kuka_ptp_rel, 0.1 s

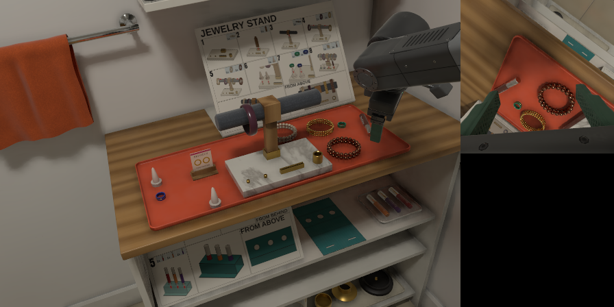R joints -38 9 106 -23 50 -14, 452 146 125, 42 -6 -90, -81 42 -41, 93. Torso joints 253. Base. Camera -316 321 569, 81 18 -56, 15 -98 -11

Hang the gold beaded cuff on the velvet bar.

PTP_REL {A1 1.58, A2 3.03, A3 -4.12, A4 4.91, A5 0.16, A6 -3.32}
